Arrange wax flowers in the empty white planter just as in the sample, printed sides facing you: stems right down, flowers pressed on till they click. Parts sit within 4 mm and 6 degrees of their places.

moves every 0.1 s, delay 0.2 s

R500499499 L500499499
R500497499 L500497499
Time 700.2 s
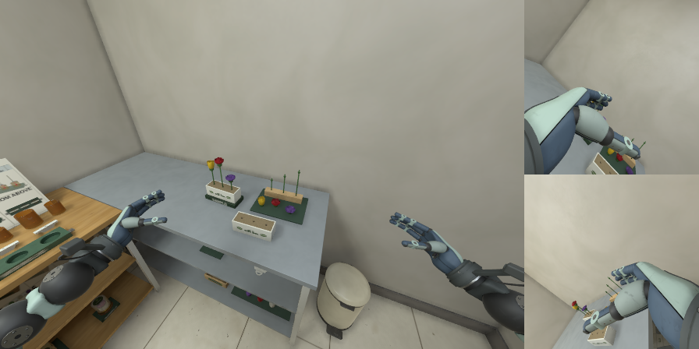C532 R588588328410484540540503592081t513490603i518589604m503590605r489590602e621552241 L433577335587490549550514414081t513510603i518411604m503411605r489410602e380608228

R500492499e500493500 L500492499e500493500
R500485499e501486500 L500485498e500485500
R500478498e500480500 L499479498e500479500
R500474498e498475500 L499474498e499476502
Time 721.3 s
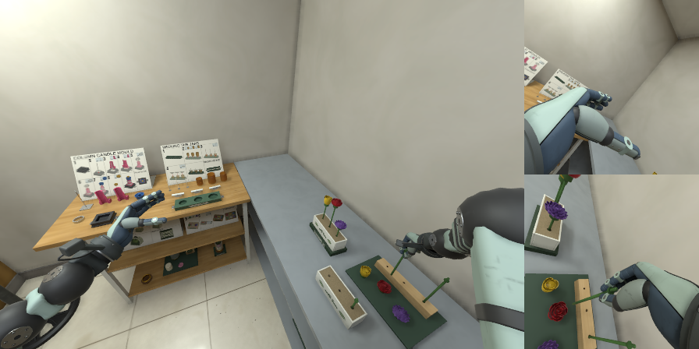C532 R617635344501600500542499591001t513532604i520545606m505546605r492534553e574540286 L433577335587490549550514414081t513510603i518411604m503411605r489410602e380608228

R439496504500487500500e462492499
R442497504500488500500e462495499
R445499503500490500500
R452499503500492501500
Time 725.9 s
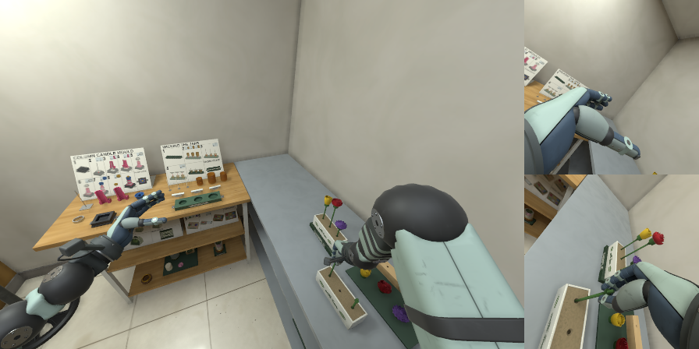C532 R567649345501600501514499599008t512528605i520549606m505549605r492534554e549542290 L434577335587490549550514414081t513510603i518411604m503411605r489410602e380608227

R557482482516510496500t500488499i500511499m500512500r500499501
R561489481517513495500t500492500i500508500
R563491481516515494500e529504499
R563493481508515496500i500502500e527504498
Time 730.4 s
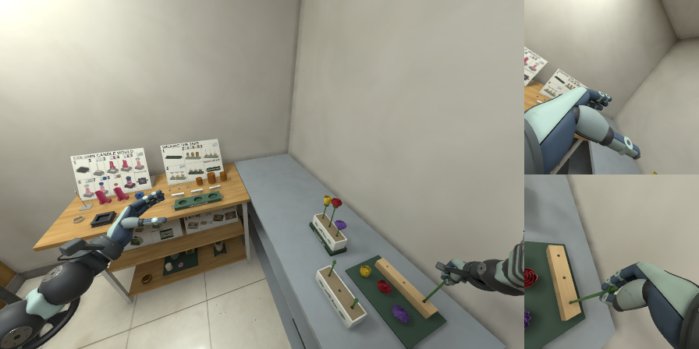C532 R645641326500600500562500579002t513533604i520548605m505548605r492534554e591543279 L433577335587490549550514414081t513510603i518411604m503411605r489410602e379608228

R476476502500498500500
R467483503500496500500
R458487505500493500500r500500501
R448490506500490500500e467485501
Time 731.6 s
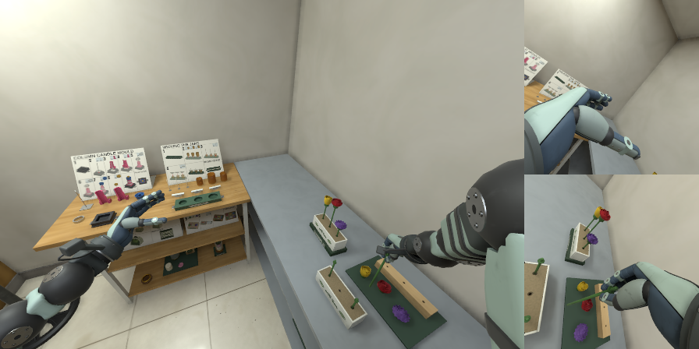C532 R591623332501600500534500594001t513533604i520547606m505547605r492534554e555523274 L433577335587490549550514414081t513510603i518411604m503411605r489410602e380608228

R476503502500498500500e492499497
R485507501e497502501
R492510500
R497508500
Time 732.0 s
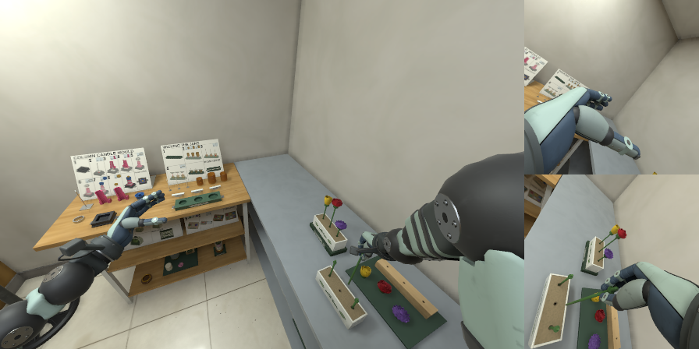C532 R576624333501600500527500596002t513533604i520547606m505547605r492534554e547522272 L434577335587490549550514414081t513510603i518411604m503411605r489410602e380608228

hold
hold
hold
hold
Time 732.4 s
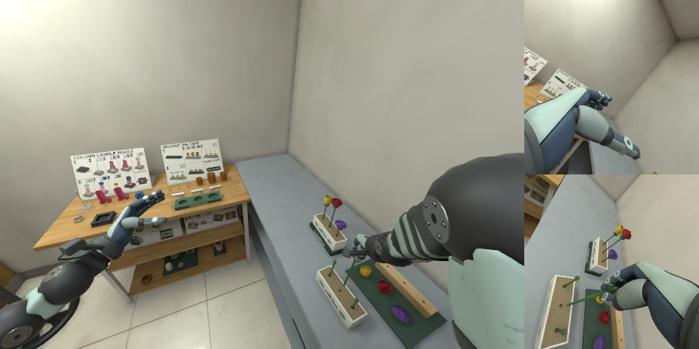C532 R573627334500600500527500596002t513533604i520547606m505547605r492534554e546523273 L434577335587490549550514414081t513510603i518411604m503411605r489410602e380608228

hold
hold
R502499498
hold
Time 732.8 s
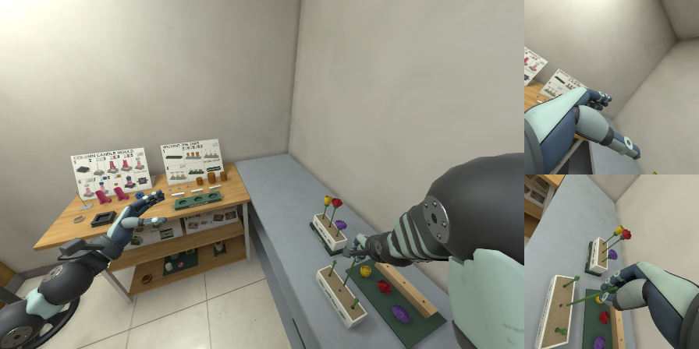C532 R573627334500600500527500596002t513533604i520547606m505547605r492534554e546523273 L434577335587490549550514414081t513510603i518411604m503411605r489410602e380608228

hold
hold
R500506499
R498512499e506505507
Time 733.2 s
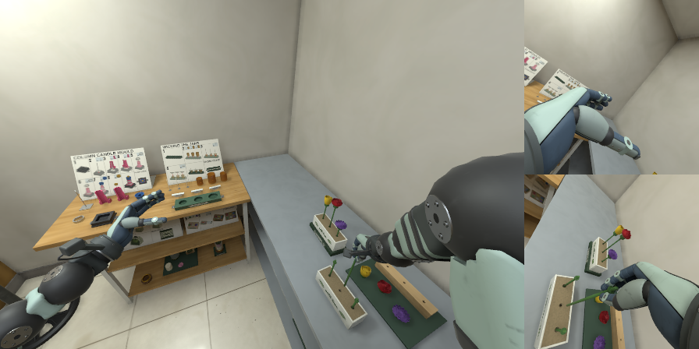C532 R574627333500600500527500596002t513533604i520547606m505547605r492534554e546523273 L434577335587490549550514414081t513510603i518411604m503411605r489410602e380608228

R497515499e511505508
R498515498501500500500e509506508
R500514498
R500514498
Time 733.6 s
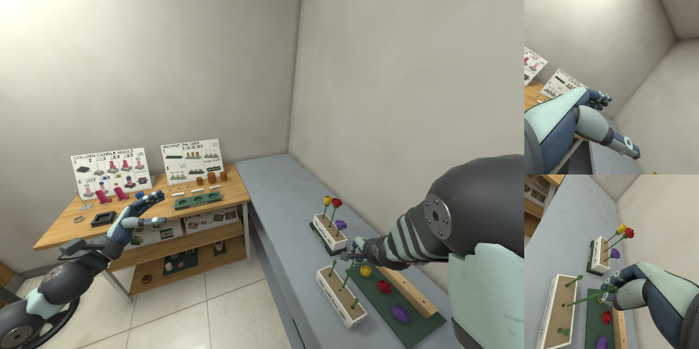C532 R573631333500600500527500596002t513533604i520547606m505547605r492534554e549525275 L434577335587490549550514414081t513510603i518411604m503411605r489410602e380608228

R500514498
R500515497
R501515498
R502515498
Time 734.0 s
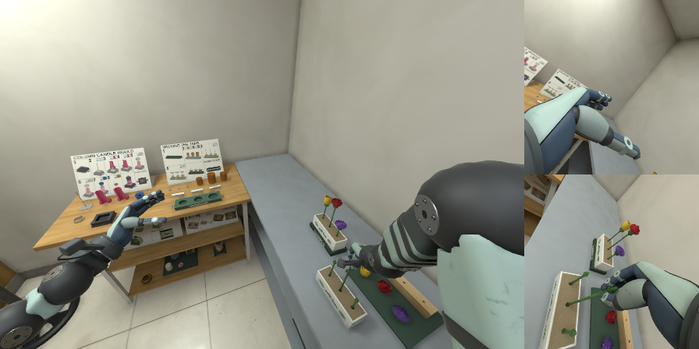C532 R572637333500600500527500596002t513533604i520547606m505547605r492534554e550528279 L434577335587490549550514414081t513510603i518411604m503411605r489410602e380608228

R502514498
R501513498
R501508498
hold
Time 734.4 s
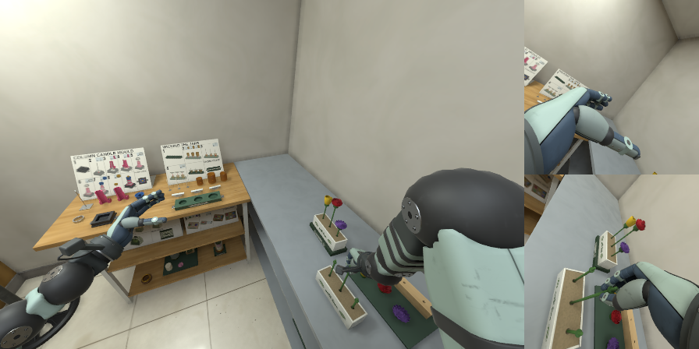C532 R572643333500600500526500596002t513533604i520547606m505547605r492534554e551532283 L434577335587490549550514414081t513510603i518411604m503411605r489410602e380608228

R501500499
hold
Rt500501500
R501498499i500499500
Rt500499500i500501500
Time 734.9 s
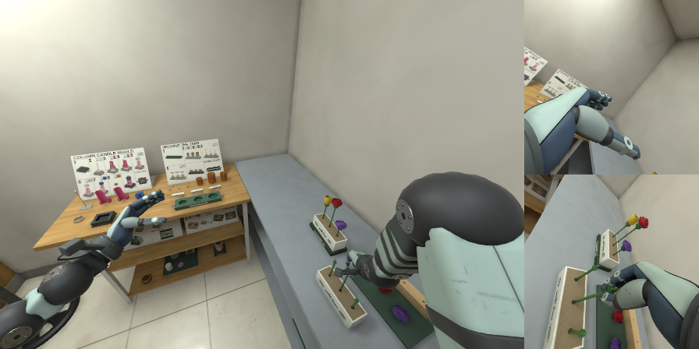C532 R572646332500600500526500596002t513533604i520547606m505547605r492534554e551534285 L434577335587490549550514414081t513510603i518411604m503411605r489410602e380608228

R501497498m500501500
R501495498t500498500i500502500m500502500
R501487499
R503480498t500496500i500504500m500504500
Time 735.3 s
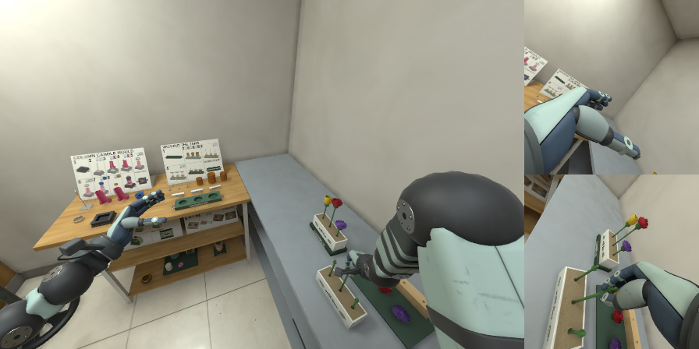C532 R572645332500600500526500596003t513532605i520548606m505547605r492534554e551534284 L434577335587490549550514414081t513510603i518411604m503411605r489410602e380608228

R514480494502501500500t500493500i500507500m500507500
R527486490504502499500t500490500i500509500m500510500r500500501
R541503486509505497500t500489500i500510500m500511500
R549521483513507496500t500488500i500511500m500512500
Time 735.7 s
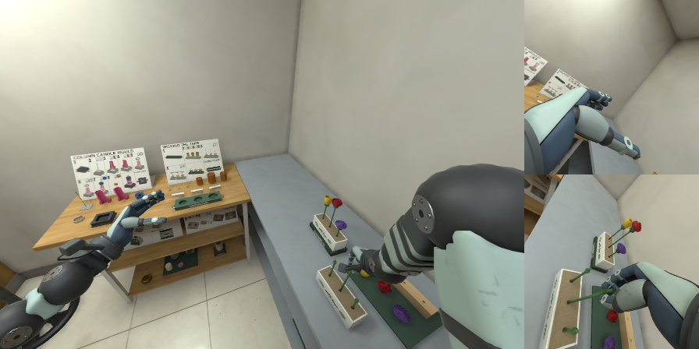C532 R575638332500600501527499596011t513528605i520552606m505551605r492534554e553529280 L434577335587490549550514414081t513510603i518411604m503411605r489410602e380608228

R552531482512509495500t500488500i500511500m500511500
R553534483508510495500t500488500i500511500m500511500
R550535484500509499500t500488500i500511500m500511500
R547535485492509504500t500488500i500511500m500512500
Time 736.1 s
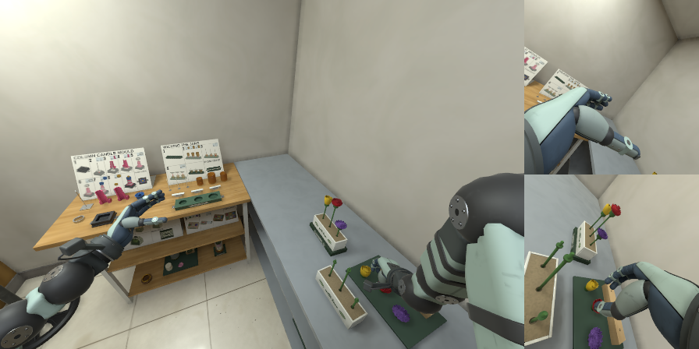C532 R594644327506598516535483592038t512515605i520565606m505565605r492534555e568535284 L434577335587490549550514414081t513510603i518411604m503411605r489410602e380608228

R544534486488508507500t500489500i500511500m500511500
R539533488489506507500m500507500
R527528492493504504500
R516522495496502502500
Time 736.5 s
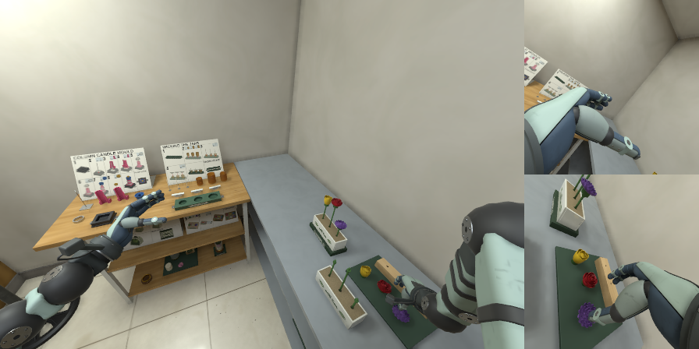C532 R614659321505600508547491588066t512500605i520579606m505579605r492534555e583548287 L433577335587490549550514414081t513510603i518411604m503411605r489410602e380608228

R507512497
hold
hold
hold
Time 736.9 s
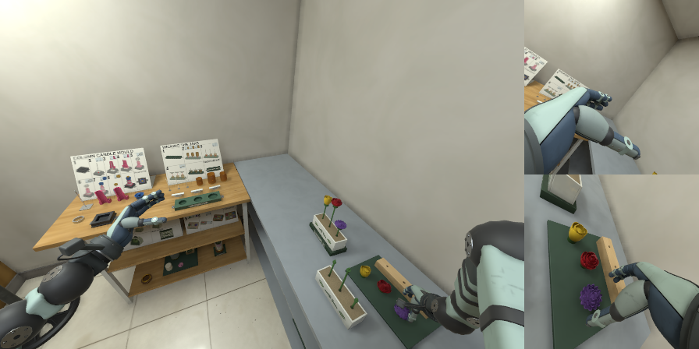C532 R621669318500600500551500586073t512497605i520583606m505582605r492534555e589556288 L433577335587490549550514414081t513510603i518411604m503411605r489410602e379608228

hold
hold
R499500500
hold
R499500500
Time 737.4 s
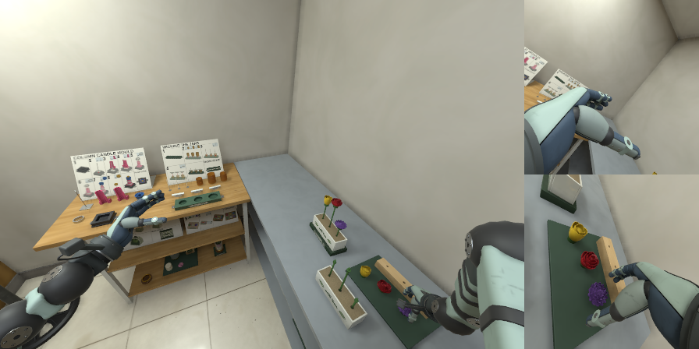C532 R622669319500600500551500586073t512497605i520583606m505582605r492534555e589556288 L433577335587490549550514414081t513510603i518411604m503411605r489410602e380608228

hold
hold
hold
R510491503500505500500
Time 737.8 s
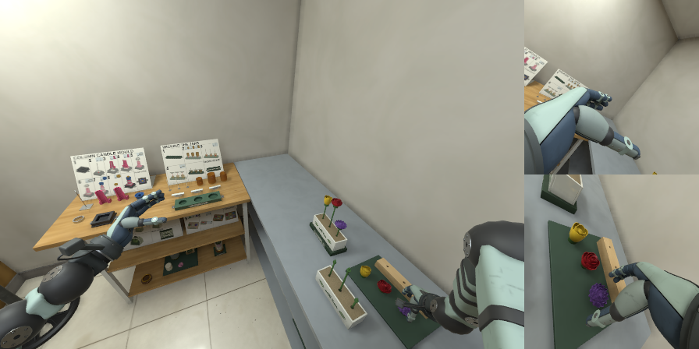C532 R621669319500600500551500586073t512497605i520583606m505582605r492534555e589557288 L433577335587490549550514414081t513510603i518411604m503411605r489410602e380608228

R518486507500509500500
R516495506500509500500
R510509502500507500500
R505510501500504500500
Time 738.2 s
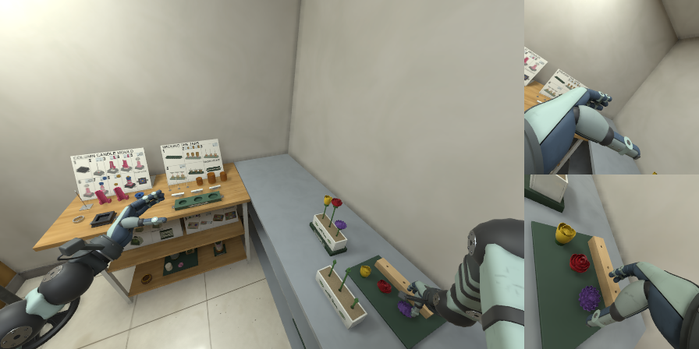C532 R626666321500600500557500582073t512497605i520583606m505582605r492534555e589555287 L433577335587490549550514414081t513510603i518411604m503411605r489410602e380608228

hold
hold
hold
hold
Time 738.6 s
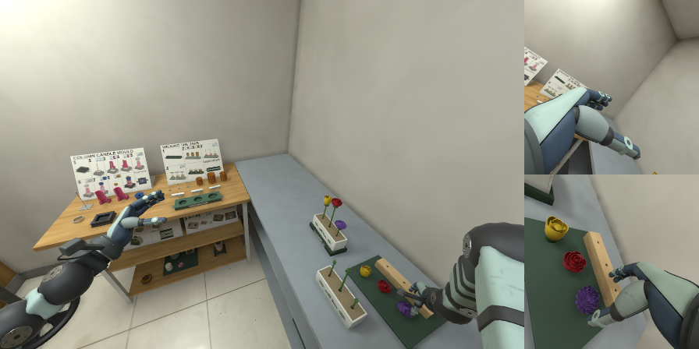C532 R627669322500600500561500579073t512497605i520583606m505582605r492534555e589557288 L433577335587490549550514414081t513510603i518411604m503411605r489410602e379608228

hold
R500507499t500502500i499499500m500497500
R500514499t500504500i499495500m500495500
R501518499i500492500
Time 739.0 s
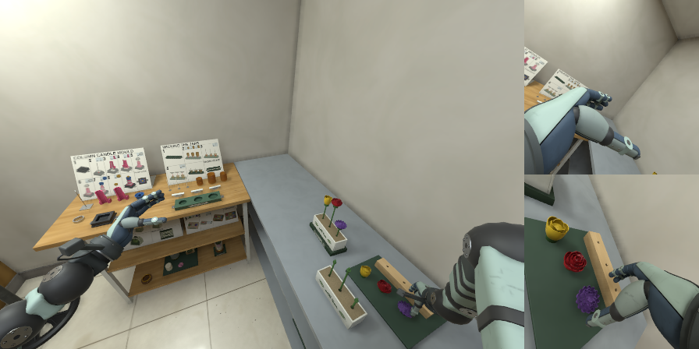C532 R627669322500600500561500579073t512497605i520583606m505582605r492534555e589557288 L433577335587490549550514414081t513510603i518411604m503411605r489410602e380608228

R501518500t500503500i500498499m500495500
R501517499t500503500i500498499m500496500
R500515499t500503500i500498500
R500509498t500503500i500497500
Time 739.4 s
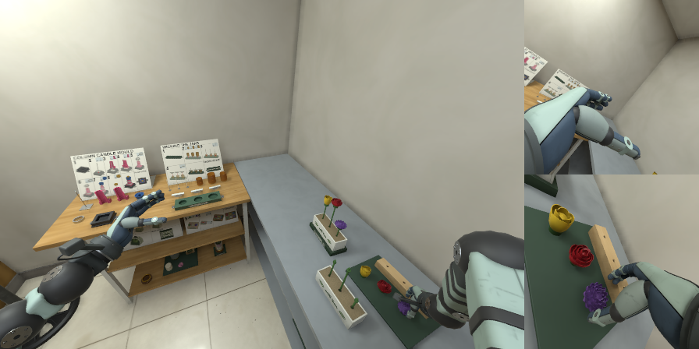C532 R627677322500600500561500579063t513501605i520577606m505576605r492534555e590564290 L433577335587490549550514414081t513510603i518411604m503411605r489410602e380608228

Rt500503500m500498500
Rt500499500m500499500
Rt500499500
Rt500504500i500497500m500497500r500500499
Rt500502500r500500501
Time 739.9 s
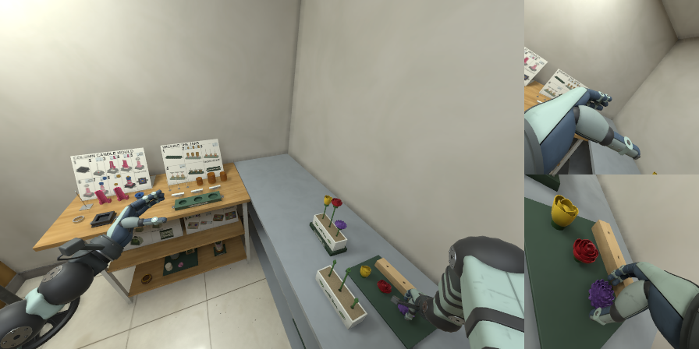C532 R627680322500600500561500579058t513503605i520574605m505574605r492534555e591568290 L433577335587490549550514414081t513510603i518411604m503411605r489410602e380608228

Rt500505500i500495500m500495500r500500501
Rt500506500i500495500m500495500r500500501
Rt500508500i500495500m500495500
Rt500503500i500495500m500495500
Rt500500499i500499500m500499500r500500499
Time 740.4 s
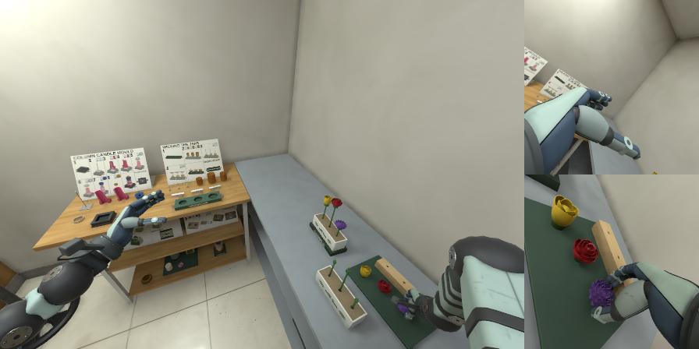C532 R627680322500600500561500579048t513508605i520569605m505569605r492534556e591568290 L433577335587490549550514414081t513510603i518411604m503411605r489410602e380608228

Rt500504499i500497499m500498499r500500498
R500498500t501507499r500500497
R499488499t501508500i500496500m500496500e494492502
R494477499501500499500m500496500r500500498e490480501
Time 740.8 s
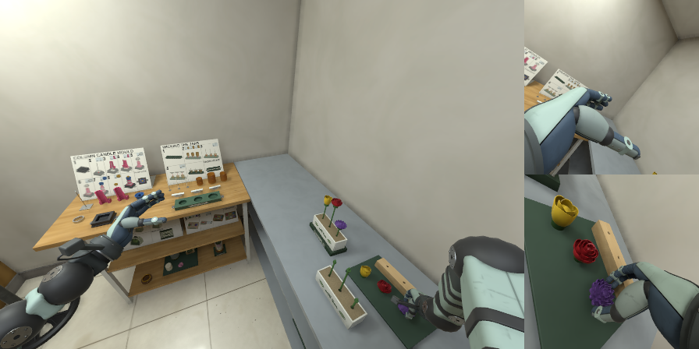C532 R627680322500600500561500579045t512509604i520567605m505566605r492534555e591568290 L433577335587490549550514414081t513510603i518411604m503411605r489410602e380608228

R480466499504495496500i499495500r500500498
R465460498508489494500m500496499r500500498
R454459497511484492500t500508499r500500498
R447461497511481492500
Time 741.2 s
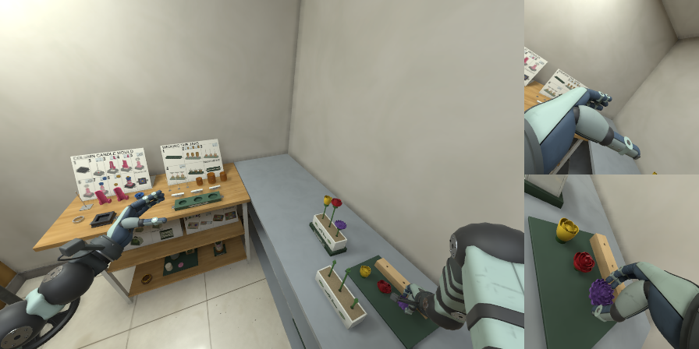C532 R621670322503600504557495582044t513510605i520566605m505565606r492534552e587560290 L433577335587490549550514414081t513510603i518411604m503411605r489410602e379608228

R445464498504480497500r500500498
R444466499495480503500
R445470500489481506500
R448474500487484506500r500501499
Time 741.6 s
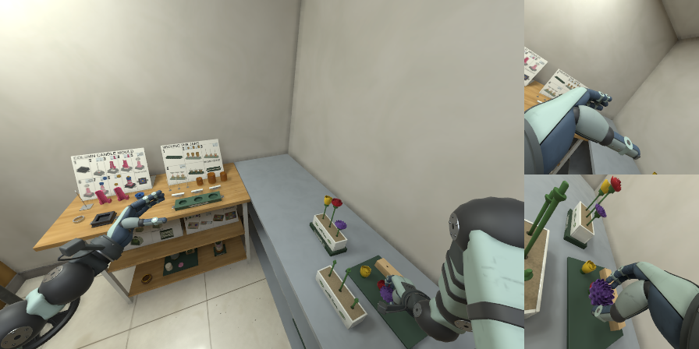C532 R600653321508598515533483593043t513510604i520566605m505565605r492534550e577546288 L433577335587490549550514414081t513510603i518411604m503411605r489410602e380608228

R459487499490489504500
R472499499495495502500
R487503499
hold
